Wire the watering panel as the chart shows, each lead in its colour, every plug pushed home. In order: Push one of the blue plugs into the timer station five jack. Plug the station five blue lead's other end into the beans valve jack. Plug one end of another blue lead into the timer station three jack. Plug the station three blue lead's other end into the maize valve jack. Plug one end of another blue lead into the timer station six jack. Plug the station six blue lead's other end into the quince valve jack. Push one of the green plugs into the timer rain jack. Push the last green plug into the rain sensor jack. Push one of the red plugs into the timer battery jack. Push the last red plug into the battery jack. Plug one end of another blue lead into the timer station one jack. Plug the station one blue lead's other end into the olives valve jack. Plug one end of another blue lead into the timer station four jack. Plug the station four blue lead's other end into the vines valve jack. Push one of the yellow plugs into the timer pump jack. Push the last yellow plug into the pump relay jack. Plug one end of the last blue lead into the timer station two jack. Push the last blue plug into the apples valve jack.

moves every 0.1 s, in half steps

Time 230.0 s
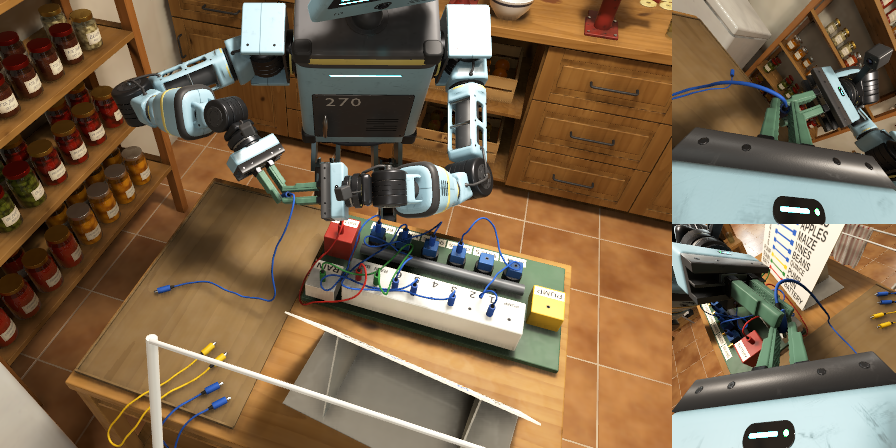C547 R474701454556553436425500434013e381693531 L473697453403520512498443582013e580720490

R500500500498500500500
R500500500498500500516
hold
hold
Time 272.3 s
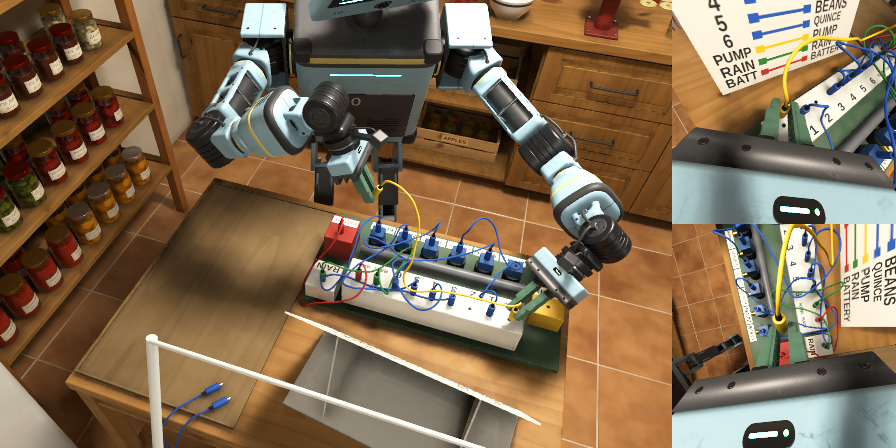C547 R518693446541590485467500406013e436684483 L586724397431565468457500590013e622698491

L505510511
L506514515
L506516517
L505516511
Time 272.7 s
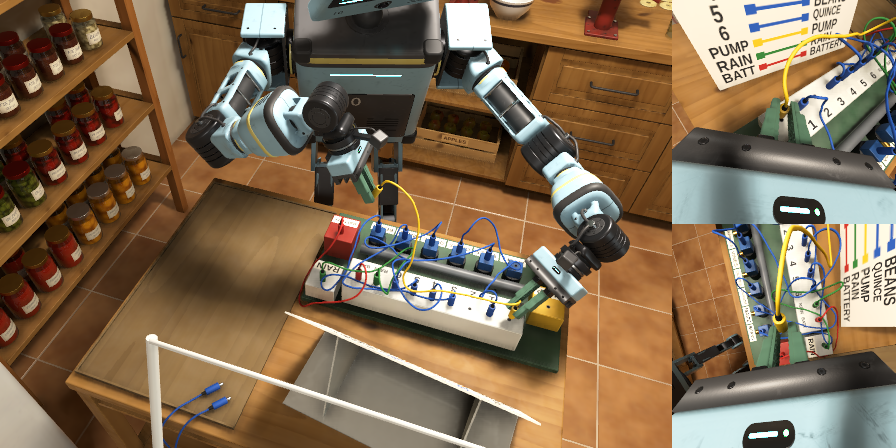C547 R518693446541590485467500406013e436684483 L587726400431565467457500590013e625701494

L503516504
L502516500
L500518500
L500516500
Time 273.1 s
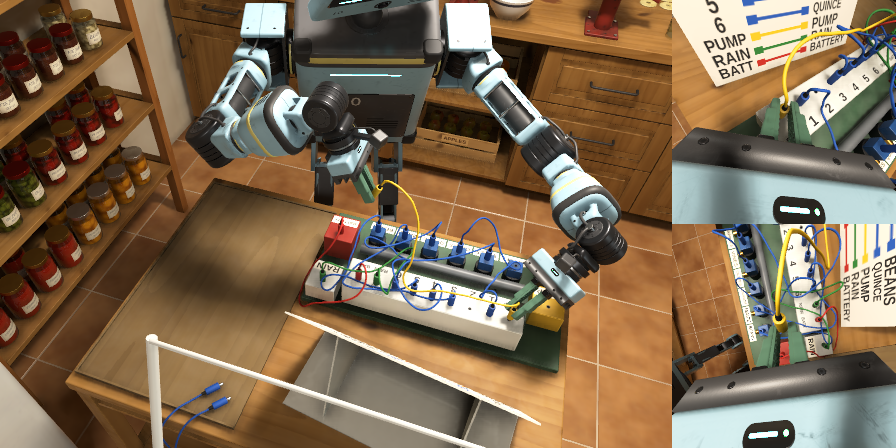C547 R518693447541590485467500406013e436683483 L587729401430564468458500591013e625703495

L502516498
hold
hold
L502512498
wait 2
L502514498
L502518498
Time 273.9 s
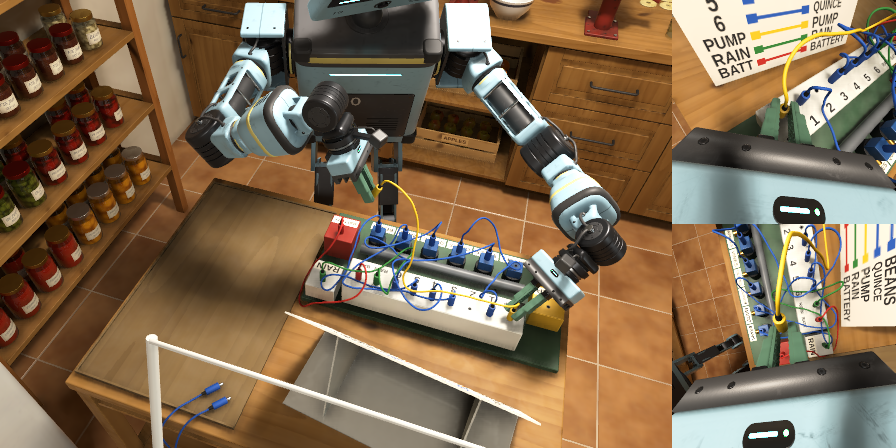C547 R518693447541590485467500406013e436684483 L587730401430564467458500591013e625703495

L502522498
L502524498
L502524498
hold
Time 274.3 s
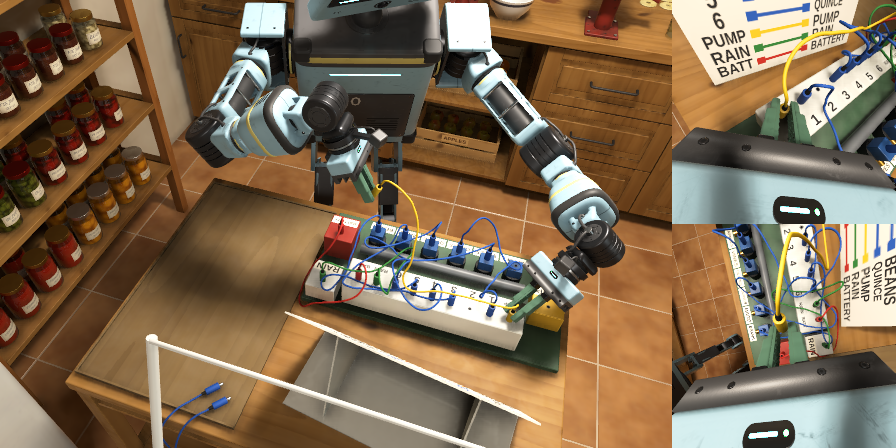C547 R518693447541590485467500406013e436684483 L587731401430563467458500591013e625704495

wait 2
L502510498
L502506500500498498510
L502504500
hold
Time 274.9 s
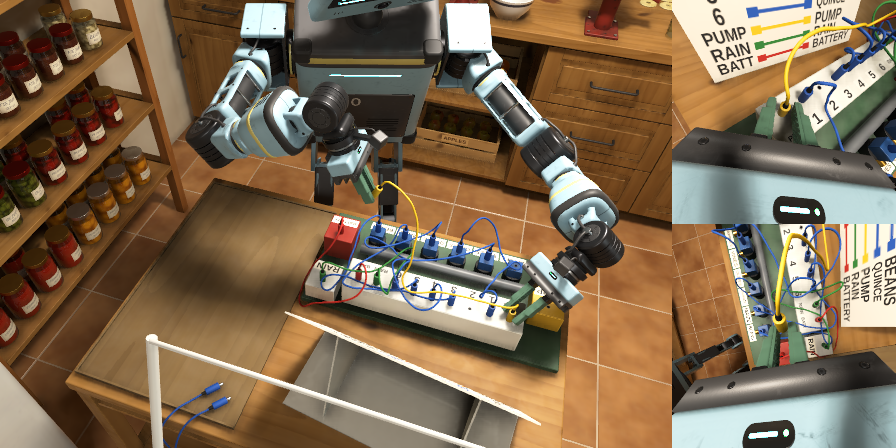C547 R518693446541590485467500406013e436684483 L588732401431564467457500590023e626704496

hold
L500498500
L508490503
L517478508
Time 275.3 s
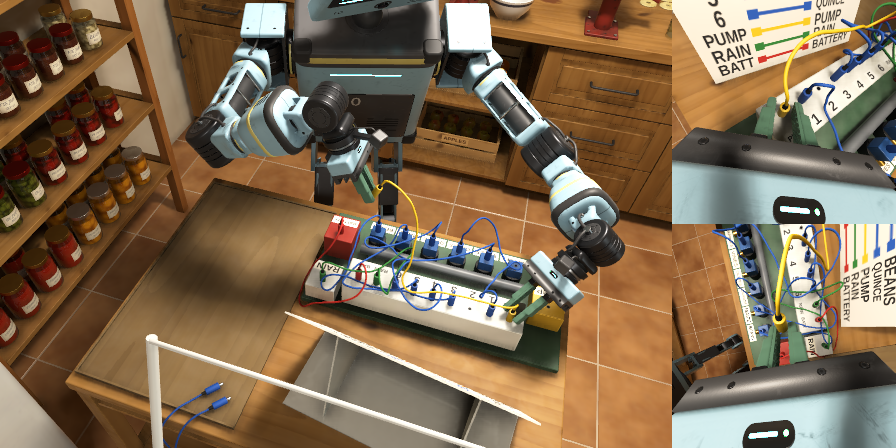C547 R518693446541590485467500406013e436683483 L588731401431564467457500590023e626704496

L528456516
L529436522
L515418524
L493410525
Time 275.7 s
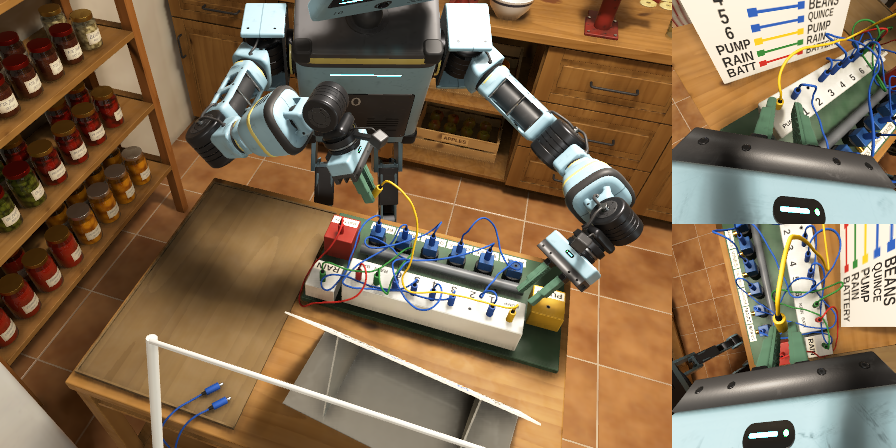C547 R518693446541590485467500406013e436683483 L593720404431564466457500590023e632700498

L477406525
L470404526502502500511
L460414531502500502500
L449432540503498504500
